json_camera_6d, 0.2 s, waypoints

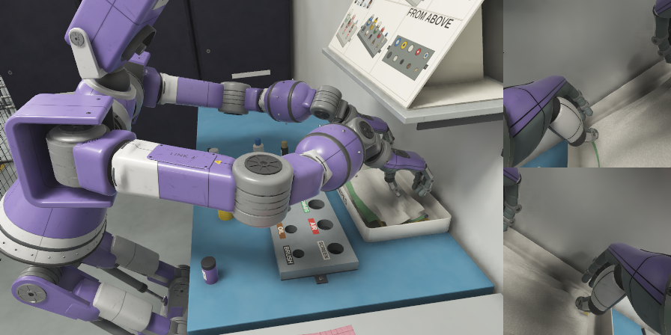R 372 52 856, 32 79 52, 94 -33 -8, 26, tips 15 26 124, 21 67 125, 4 67 125, -12 68 122. L 353 -38 1006, 32 79 52, -94 32 8, 24, tips 15 -27 125, 21 -66 125, 4 -66 126, -12 -66 121. Base. Camera 597, -8 -85 -52
{"right": {"position": [0.372, 0.052, 0.856], "rotation": [-0.103, -0.515, 0.851, 0.942, -0.326, -0.084], "gripper": 0.026, "thumb": [0.015, 0.026, 0.124], "index": [0.021, 0.067, 0.125], "middle": [0.004, 0.067, 0.125], "ring": [-0.012, 0.068, 0.122]}, "left": {"position": [0.353, -0.038, 1.006], "rotation": [0.106, 0.513, -0.852, -0.943, 0.324, 0.078], "gripper": 0.024, "thumb": [0.015, -0.027, 0.125], "index": [0.021, -0.066, 0.125], "middle": [0.004, -0.066, 0.126], "ring": [-0.012, -0.066, 0.121]}, "base": [0.000, 0.000, 0.000]}

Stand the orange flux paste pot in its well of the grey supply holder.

{"right": {"position": [0.351, 0.046, 0.847], "rotation": [-0.103, -0.515, 0.851, 0.942, -0.326, -0.084], "gripper": 0.062, "thumb": [0.015, 0.008, 0.124], "index": [0.021, 0.086, 0.125], "middle": [0.004, 0.086, 0.125], "ring": [-0.012, 0.085, 0.122]}, "left": {"position": [0.331, -0.046, 1.001], "rotation": [0.106, 0.513, -0.852, -0.943, 0.324, 0.078], "gripper": 0.061, "thumb": [0.015, -0.006, 0.125], "index": [0.021, -0.088, 0.125], "middle": [0.004, -0.088, 0.126], "ring": [-0.012, -0.085, 0.122]}, "base": [0.000, 0.000, 0.000]}
